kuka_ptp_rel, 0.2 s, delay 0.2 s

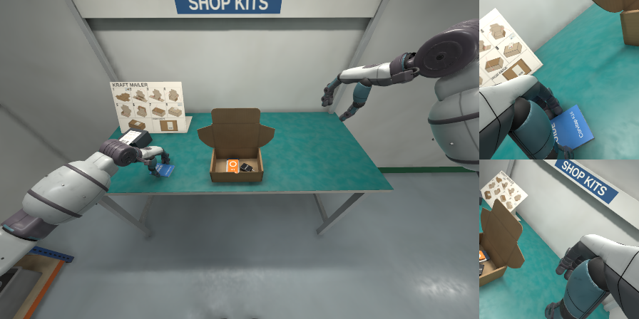R joints 60 57 -13 117 68 -81 10, 680 -327 1171, 16 7 -99, 89 43 17, 58, tips 22 18 154, 29 97 155, 6 97 155. L joints 40 55 -26 101 46 -58 17, 707 399 822, 1 1 -100, -98 18 -1, 64, tips 21 -14 153, 30 -98 155, 6 -98 154. Torso joints 492. Base. Head 0 48. Camera 187 0 1456, 67 0 -74, 0 -100 0

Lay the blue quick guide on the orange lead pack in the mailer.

R: GRIP(58.0)
L: PTP_REL {A1 -0.03, A2 0.11, A3 0.07, A4 0.16, A5 0.07, A6 -0.07, A7 0.06}
L: GRIP(49.3)
L: SET_thumb({thumb_x 0.9, thumb_y -2.9, thumb_z 0.1})
L: SET_index({index_x 0.0, index_y 2.8, index_z -0.1})
L: SET_middle({middle_x -0.2, middle_y 2.3, middle_z 0.0})
